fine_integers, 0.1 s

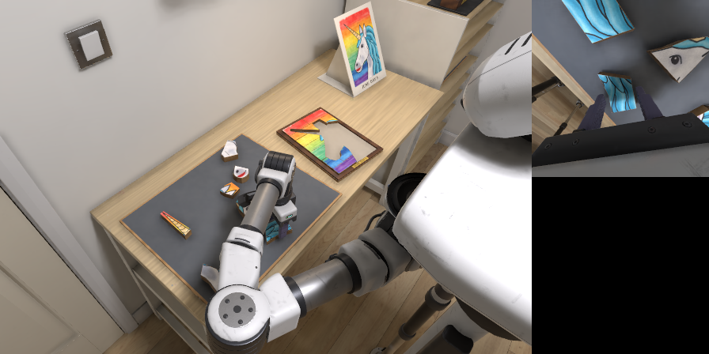R 538 34 39, 0 0 -100, 94 -33 0, 54. Base. Camera 188 458 842, 45 -49 -74, -74 -67 0
53754,3360,3932,-25553,-18190,-6,5393,0,0,0

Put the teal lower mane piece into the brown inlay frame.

53753,3362,3232,-25561,-18196,-13,5393,-12,-14,0
